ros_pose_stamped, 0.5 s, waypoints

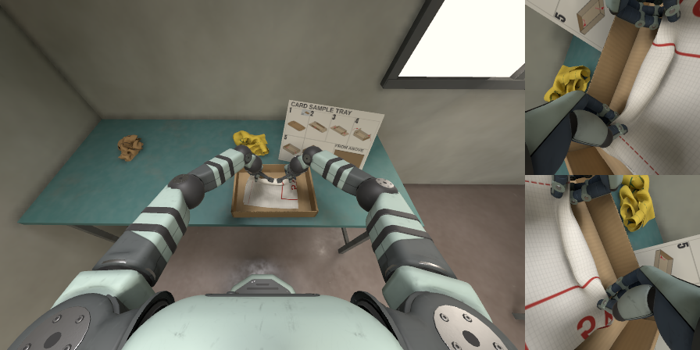R 595 -133 837, -16 -18 -97, 95 24 -20, 0, tips 16 33 104, 18 46 106, 3 42 105, -10 35 101. L 600 31 837, -15 18 -97, -95 26 20, 0, tips 16 -33 104, 18 -46 106, 3 -42 106, -11 -36 101. Base. Head 0 55. Camera 129 -1 1546, 57 0 -82, 0 -100 0
right_pose: {position: {x: 0.5951, y: -0.1335, z: 0.8371}, orientation: {x: -0.605, y: -0.787, z: 0.121, w: 0.008}}
right_gripper: {position: 0.0000}
right_thumb: {thumb_x: 0.0159, thumb_y: 0.0327, thumb_z: 0.1043}
right_index: {index_x: 0.0176, index_y: 0.0462, index_z: 0.1055}
right_middle: {middle_x: 0.0028, middle_y: 0.0420, middle_z: 0.1049}
right_ring: {ring_x: -0.0095, ring_y: 0.0353, ring_z: 0.1005}
left_pose: {position: {x: 0.6004, y: 0.0307, z: 0.8368}, orientation: {x: 0.597, y: -0.793, z: -0.120, w: 0.005}}
left_gripper: {position: 0.0000}
left_thumb: {thumb_x: 0.0159, thumb_y: -0.0327, thumb_z: 0.1037}
left_index: {index_x: 0.0182, index_y: -0.0456, index_z: 0.1065}
left_middle: {middle_x: 0.0034, middle_y: -0.0417, middle_z: 0.1061}
left_ring: {ring_x: -0.0108, ring_y: -0.0363, ring_z: 0.1011}
base: {forward: 0.0000, left: 0.0000, turn_left: 0.000}
head: {pan: 0.000, tilt: 0.959}

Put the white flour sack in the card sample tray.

right_pose: {position: {x: 0.5972, y: -0.1340, z: 0.8363}, orientation: {x: -0.605, y: -0.787, z: 0.121, w: 0.009}}
right_thumb: {thumb_x: 0.0194, thumb_y: 0.0736, thumb_z: 0.0751}
right_index: {index_x: 0.0155, index_y: 0.0205, index_z: 0.0911}
right_middle: {middle_x: 0.0050, middle_y: 0.0296, middle_z: 0.0969}
right_ring: {ring_x: -0.0089, ring_y: 0.0326, ring_z: 0.0990}
left_pose: {position: {x: 0.6023, y: 0.0315, z: 0.8351}, orientation: {x: 0.599, y: -0.791, z: -0.119, w: 0.005}}
left_thumb: {thumb_x: 0.0197, thumb_y: -0.0722, thumb_z: 0.0765}
left_index: {index_x: 0.0142, index_y: -0.0156, index_z: 0.0892}
left_middle: {middle_x: 0.0045, middle_y: -0.0273, middle_z: 0.0969}
left_ring: {ring_x: -0.0093, ring_y: -0.0327, ring_z: 0.0991}
base: {forward: 0.0001, left: 0.0002, turn_left: 0.000}
